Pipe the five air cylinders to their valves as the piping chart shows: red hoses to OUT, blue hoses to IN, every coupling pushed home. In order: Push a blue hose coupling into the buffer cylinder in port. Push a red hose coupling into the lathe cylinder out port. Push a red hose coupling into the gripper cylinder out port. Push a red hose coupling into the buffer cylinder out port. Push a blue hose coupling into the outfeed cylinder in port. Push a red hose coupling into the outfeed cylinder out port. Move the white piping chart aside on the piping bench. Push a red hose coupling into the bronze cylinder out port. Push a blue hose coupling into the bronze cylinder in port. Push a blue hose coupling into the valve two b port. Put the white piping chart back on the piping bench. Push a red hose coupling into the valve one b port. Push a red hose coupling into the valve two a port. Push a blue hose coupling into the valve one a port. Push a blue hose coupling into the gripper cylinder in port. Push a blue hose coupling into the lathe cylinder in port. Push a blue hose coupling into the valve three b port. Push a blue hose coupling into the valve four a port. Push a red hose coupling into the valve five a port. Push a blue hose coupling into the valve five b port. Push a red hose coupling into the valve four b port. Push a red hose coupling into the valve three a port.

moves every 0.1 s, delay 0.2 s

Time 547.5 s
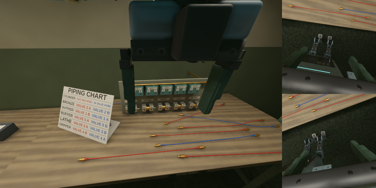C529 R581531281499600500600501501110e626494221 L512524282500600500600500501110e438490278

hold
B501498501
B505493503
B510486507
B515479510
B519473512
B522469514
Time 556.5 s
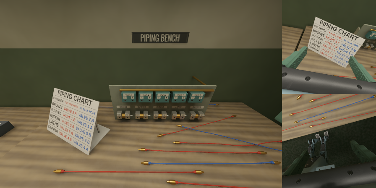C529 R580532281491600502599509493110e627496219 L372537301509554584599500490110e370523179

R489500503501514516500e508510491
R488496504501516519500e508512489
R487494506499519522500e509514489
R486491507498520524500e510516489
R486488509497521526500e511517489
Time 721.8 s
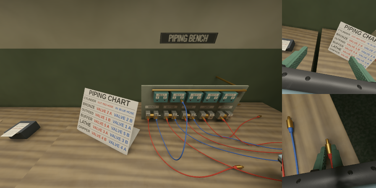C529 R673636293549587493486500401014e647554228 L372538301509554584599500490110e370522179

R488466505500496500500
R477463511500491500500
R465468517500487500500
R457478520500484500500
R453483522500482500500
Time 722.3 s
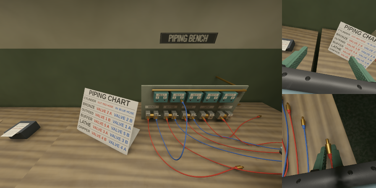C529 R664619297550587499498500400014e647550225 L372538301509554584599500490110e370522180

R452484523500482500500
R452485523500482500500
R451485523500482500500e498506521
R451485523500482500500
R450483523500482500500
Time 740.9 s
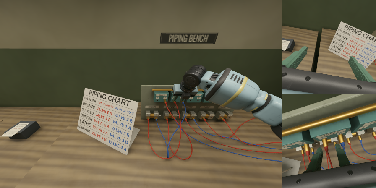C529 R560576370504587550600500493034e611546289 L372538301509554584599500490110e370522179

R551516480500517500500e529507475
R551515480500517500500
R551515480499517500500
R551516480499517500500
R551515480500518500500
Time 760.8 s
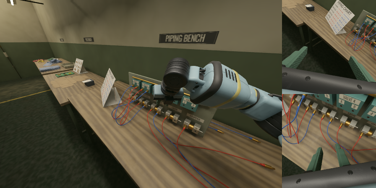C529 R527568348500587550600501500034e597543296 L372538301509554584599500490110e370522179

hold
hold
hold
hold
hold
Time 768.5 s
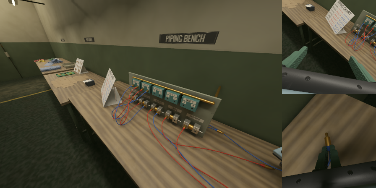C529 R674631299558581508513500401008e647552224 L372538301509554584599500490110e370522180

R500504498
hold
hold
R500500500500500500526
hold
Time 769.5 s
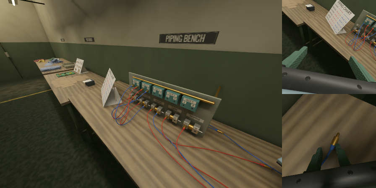C529 R674635295558581508513500401034e647552224 L372538301509554584599500490110e370522180

hold
R493491499
R487482498500501500500
R488477496500506501500
R492479495500511502500
R501487496500515503500
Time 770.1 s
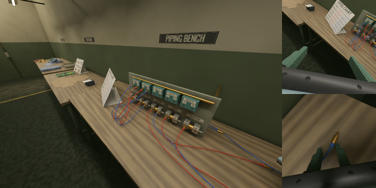C529 R671630295557582507511500401034e647550222 L372538301509554584599500490110e370522180

R508496497500517503500
R511501497500518503500
R512503497500518503500
R512503497500517503500
R511503497501515502500
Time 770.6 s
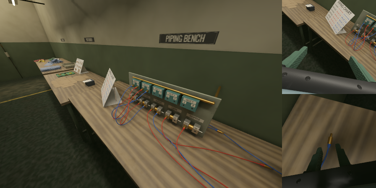C529 R673625293552585490481501402034e647552226 L372538301509554584599500490110e370522180

R509502498501512501500
R507502498500509501500
hold
hold
R500500500501500500500
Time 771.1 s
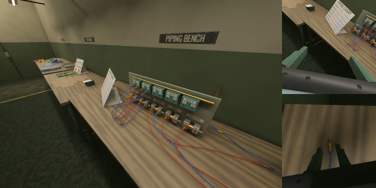C529 R678627291546586479459500409034e646554230 L372538301509554584599500490110e370522180

R500500500
R500500500500500500500
R500502500499501500495
R502510499499504500500
R504519498500507500500
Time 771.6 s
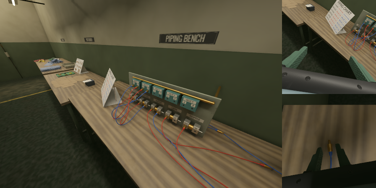C529 R678627291546587480459500409034e646554230 L372538301509554584599500490110e370522180

R503522498500506500500
R501519500500503500500
R501512500
R500505500
hold
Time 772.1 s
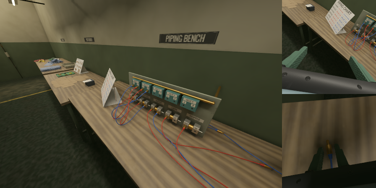C529 R679636291544586475451500413029e645557234 L372538301509554584599500490110e370522180

hold
R500501500500500500471
hold
hold
hold
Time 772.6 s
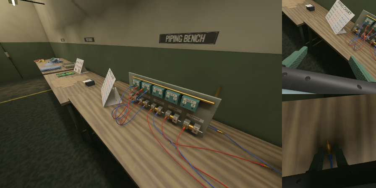C529 R679636291544586475451500413015e646558234 L372538301509554584599500490110e370522180

hold
hold
R500489500
R501475500
R502459502499499499500
R502448503497497496500
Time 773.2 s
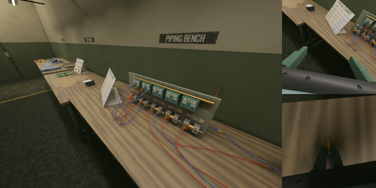C529 R679631291544586476451500413015e646556232 L372538301509554584599500490110e370522180

R503443506496494493500
R505443508495492489500
R506443510494491487500
R506443512494490486500
R506444513494489485500
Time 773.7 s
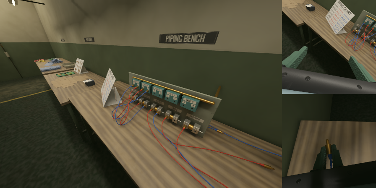C529 R681601294559577476462500407015e646552230 L372538301509554584599500490110e370522180

R507445513495489484500
R507446513496489484500
R506447514496489484500
R505447514497489484500
R505447513498489484500
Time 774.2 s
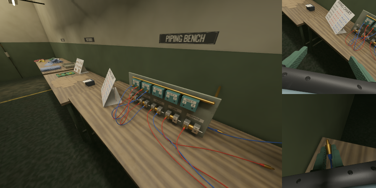C529 R685571301582555485482500402015e646551233 L372538301509554584599500490110e370522180

R506447513499489484500
R505447513499489484500
R505446512500489484500
R504446512500489484500
R504446511501488484500
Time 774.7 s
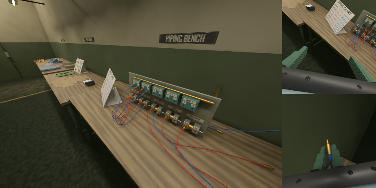C529 R687542308596528502503500400015e646549234 L372538301509554584599500490110e370522180

R504446511502488485500
R505444509503488485500
R504444509503488485500
R503445508504488486500
R502446508504487486500
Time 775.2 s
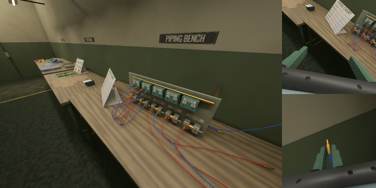C529 R690511314597500524524500403015e646547232 L372538301509554584599500490110e370522180

R502449507505488487500e500495498
R502454506505490489500e501495500
R502461505503494491500e499494506
R501467503502498494500e498495512
R500469502502500496500e497495516
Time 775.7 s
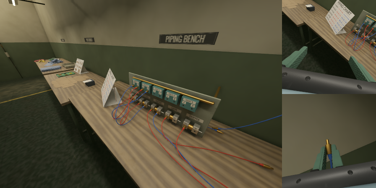C529 R691486318588477541542500409015e646546234 L372539302509554584599500490110e369523180

R500470502502500496500e497494517
R501469501502500496500e497493516
R500469501502500496500
R496470501502499496500
R491476502502498498500
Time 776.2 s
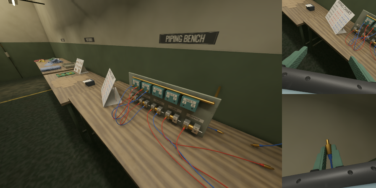C529 R691468318586469540542500409015e643541243 L372538301509554583599500490110e370522180

R485494502500497501500
R480512502498496503500
R479521501498495504500
R480524501498495505500
R480524501497496505500
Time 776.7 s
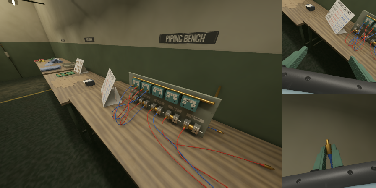C529 R683467319584471546548500412015e643541243 L372538301509554584599500490110e370522180

R479525502497496505500
R474528503497495505500
R469531503496495506500
R463535503495494507500
R460538504494493508500
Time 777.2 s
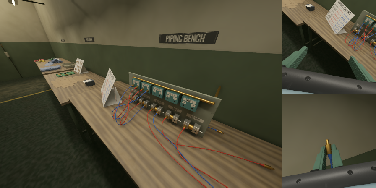C529 R669482320582482554555501417015e645544237 L372538301509554584599500490110e370522180

R458540504494493508500
R458540504494493507500
R458541504494493507500
R458541504493493508500
R458541505492493509500e500499509
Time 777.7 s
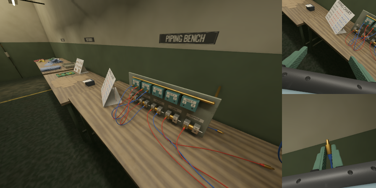C529 R646504322575499566566500425015e646546234 L372538301509554584599500490110e370522180

R458541505491493509500
R459542505491492509500
R459544505490491509500
R459544505489491510500
R459544506488491510500
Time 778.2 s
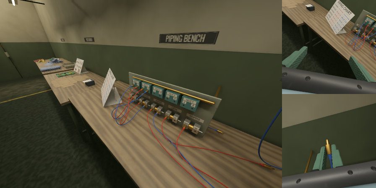C529 R623527324563522574576500435015e645546240 L372538301509554584599500490110e370522180

R459544506487492510500
R460545506486492510500
R461546505485492509500e492505522
R462547504486493509500e489506523
R464546504487496508500e489511525
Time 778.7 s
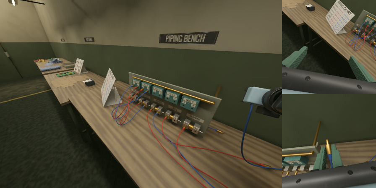C529 R601552327545550574585500448015e641549252 L372538301508554583599500490110e370522180

R465548504487498507500e487514527
R467549504488500507500
R469549503489503507500
R471550502490505506500
R473551502491507505500e479520524
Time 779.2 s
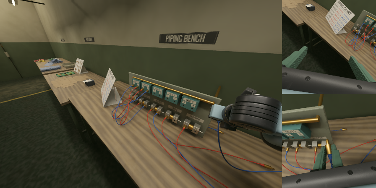C529 R582578329535572560586501449015e632558267 L372538301508554583599500490110e370522180

R474551503492509506500e479514522
R476551504493510506500e480515519
R485551509494509505500e483519512
R495549516495507504500e488520506
R509540523497504503500
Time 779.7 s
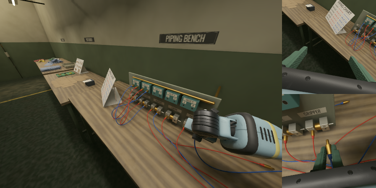C529 R570607332536583543577500436015e621568278 L372538301508554584599500490110e370522180

R520531526499502502500
R521521524
R517514518
R510506510
hold
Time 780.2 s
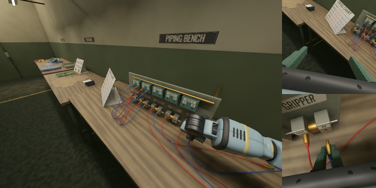C529 R577623344535585539574500432015e620573277 L372538301509554584599500490110e370522180

hold
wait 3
R501499501
R503499502
R504499503
R504499504
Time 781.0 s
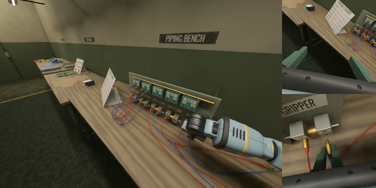C529 R578623345535585539574501433015e621573276 L372538301509554584599500490110e370522180

R504499504
R504500504
R504500504
R503499504
R503499504
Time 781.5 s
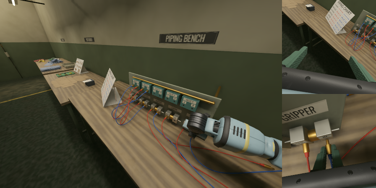C529 R581623347535585539574501433015e621573276 L372538301509554584599500490110e370522180

R504500504
R505499505
R506499506
R507499507
R506499507
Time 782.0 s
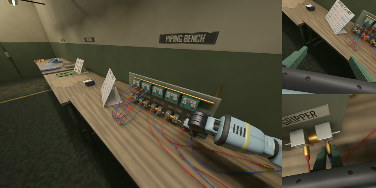C529 R582623349534586539574500433015e621572276 L372538301509554584599500490110e370522180

R507499508
R509500509
R510500511
R509500510
R505499506
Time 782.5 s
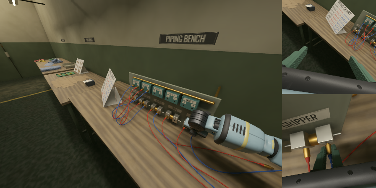C529 R583623350534586538574500433015e622572277 L372538301509554584599500490110e370522180

R505499505
hold
hold
R503499503
R501499501502500499519
R500499500501500499500
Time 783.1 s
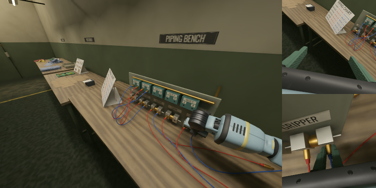C529 R583623350534586538574500433015e621572276 L372538301509554584599500490110e370522180

hold
hold
hold
hold
R499498499
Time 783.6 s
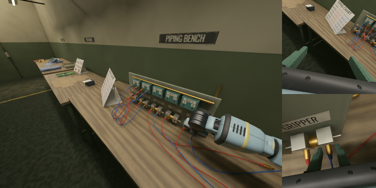C529 R583622350535585539574500433034e621572276 L372538301509554584599500490110e370522180

R496490496e501493501
R494481490500501500503e503490501
R496474479498504502500e507489497
R501472469497508504503
R511477464496512505500
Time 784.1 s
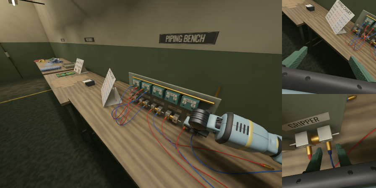C529 R581615344535586537573500431037e623569275 L372538301509554583599500490110e370522180

R519488462494515506504
R522493463494516507500
R522495465494516508500
R521497471495516508500
R521498477495516508504
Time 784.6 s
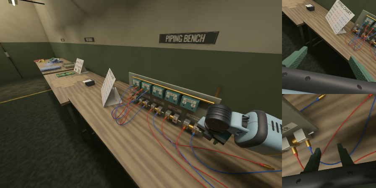C529 R590608325531593521552501415044e632565265 L372538301509554584599500490110e370522180

R521498484496516509500
R520499489497516509500
R519500493497515509500
R519500497497515509500
R519500501498515509500
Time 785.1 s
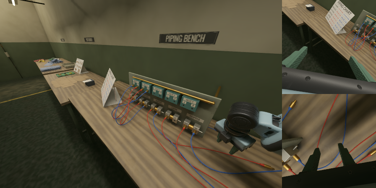C529 R601607317519598506525501403048e639562253 L372538301509554584599500490110e370522180

R519501503499515509500e506492488
R519502505500515510500
R518502508501515510500
R517502510501515510500
R517502511501515509500
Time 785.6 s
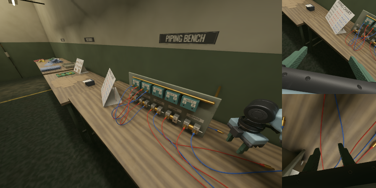C529 R611608319502600502496502400048e642559247 L372538301509554584599500490110e370522180

R518502512502515509500
R518503514503515509500
R517504515503515509500
R516505516503515509500
R516505517504515508500
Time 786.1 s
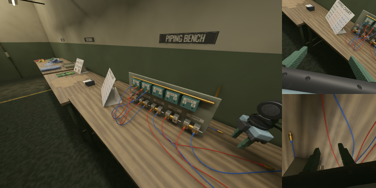C529 R621609326485599507467502406048e642559246 L372538301509554584599500490110e370522180

R516506519505515508500
R516507520505515507500
R515509522505516507500
R513511525505516506500
R511513527505516505500
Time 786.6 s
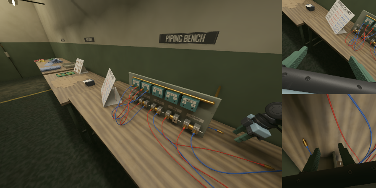C529 R630613337474594521441502419048e641562248 L372538301509554584599500490110e370522180

R510516530505517505500
R509519532505517504500
R507520533505516503500
R506519531504514502500
R505515525504511502500
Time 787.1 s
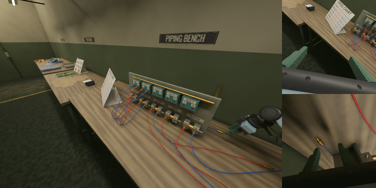C529 R635622353475589537419501441048e636569256 L372538301509554584599500490110e370522180

R504510518503509501500
R502505509
hold
hold
R500500500
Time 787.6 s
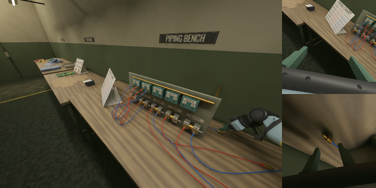C529 R636627361478587543412501452048e632572262 L372538301509554584599500490110e370522180

R500502500500501500500
R499509501500502501500e499500501
R498516501499503501500
R498518501
R498517500
R500510500
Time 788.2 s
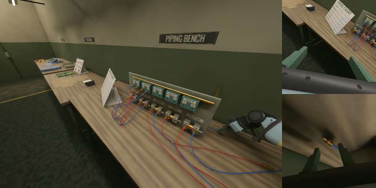C529 R636631362478588543411500455048e631573263 L372538301509554584599500490110e370522180

R500505500
hold
hold
R500500500500501500460
R500500500500501500460
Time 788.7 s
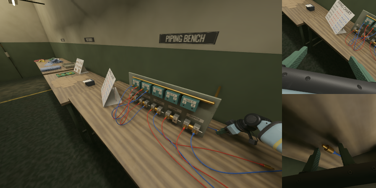C529 R636636362479588543411500455048e630575263 L372538301509554584599500490110e370522180

R500500500500500500460
R500500500500499500472
hold
hold
hold
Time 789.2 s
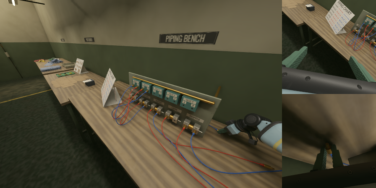C529 R636636362479588543411500455015e630575263 L372538301509554584599500490110e370522180

hold
R503494495
R507489489500499500500
R514489480500496500500
R518493473500492500500
R520496470500489500500
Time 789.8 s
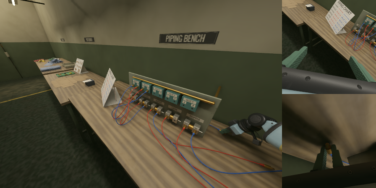C529 R639632357478588543412500453015e634573259 L372538301509554584599500490110e370522180

R520499469500487501500
R520500469500487501500
R520500469500488500500
R519502471500490500500
R517505474500492500500
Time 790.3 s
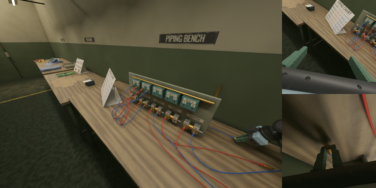C529 R650632340468587537424500434015e639570249 L372538301509554584599500490110e370522180

R513508481500495500500
R509509488
R504507494
hold
hold
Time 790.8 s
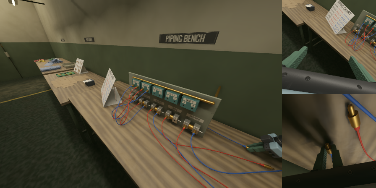C529 R656635331465587534430500429015e641570245 L372538301509554584599500490110e370522180

hold
R500500500499500500519
hold
hold
hold
hold
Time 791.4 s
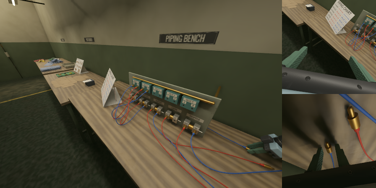C529 R656635331466588533430500429034e641570245 L372538301509554584599500490110e370522180

hold
R500499500
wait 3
R504490496
R507480492500500499500
R508477492496500495500
